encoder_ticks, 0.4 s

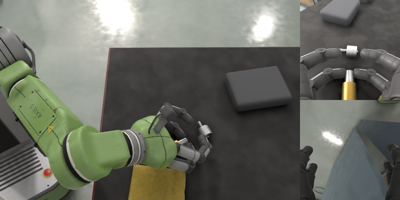R joints 46 78 33 5 112 157 -24, 499 -629 162, 0 0 -100, 0 100 0, 126, tips 18 -74 147, 18 74 147, -18 74 147, -18 -74 147. L joints 10 43 30 31 -22 -107 -164, 673 507 20, 3 85 -53, 100 -3 0, 28, tips 18 23 130, 18 -21 130, -18 -14 127, -18 14 127. Torso joints 785. Camera 884 293 590, -48 27 -84, 52 86 -2
2572,2940,2422,2103,3323,3836,1774,126,18,-74,147,18,74,147,-18,74,147,-18,-74,147,2157,2532,2394,2406,1794,836,180,28,18,23,130,18,-21,130,-18,-14,127,-18,14,127,785

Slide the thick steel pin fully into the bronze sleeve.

2572,2941,2421,2104,3323,3836,1775,126,18,-74,147,18,74,147,-18,74,147,-18,-74,147,2148,2524,2400,2410,1797,825,189,28,18,23,130,18,-21,129,-18,-8,124,-18,8,124,785
